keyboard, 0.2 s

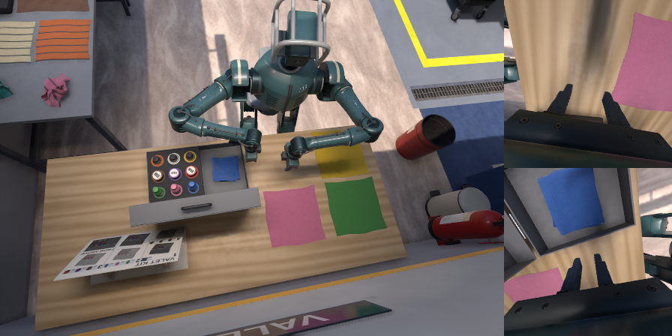R 99 1135 436, 0 100 0, -7 0 100, 24. L 282 1142 413, -1 100 -1, 7 -1 -100, 56. Base. Camera 1287, 9 94 32, 99 -10 0

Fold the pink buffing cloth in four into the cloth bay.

B 6 29 -0.6
